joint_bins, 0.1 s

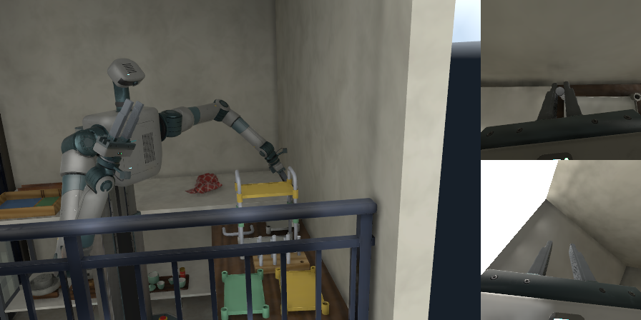R joints 21 28 13 138 -70 7 105, 476 -301 804, 36 34 87, -22 94 -27, 40. L joints 79 99 -120 88 -124 28 64, 361 855 170, 35 37 -86, 73 -69 0, 15. Torso joints 844. Base. Camera 1460 -1135 972, -56 78 -27, 82 57 -5

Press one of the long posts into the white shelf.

128 128 128 128 128 128 128 80 128 128 128 128 128 128 128 0 128 128 128 128
